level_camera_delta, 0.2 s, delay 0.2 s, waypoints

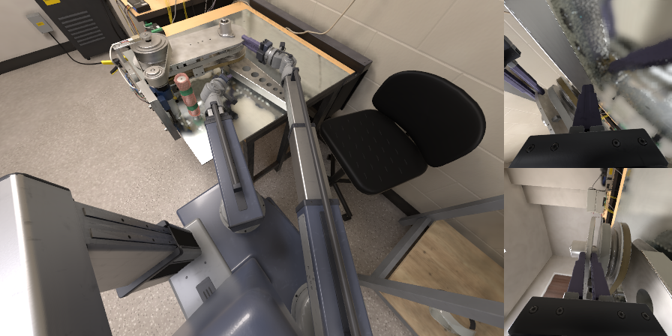R -33 418 854, -78 -10 62, -8 100 6, 10. L -106 526 750, 21 36 91, -56 81 -19, 0. Camera 1283, 0 89 45, 100 0 0

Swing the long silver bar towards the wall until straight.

R500499500501500500490 L510500504500500500501
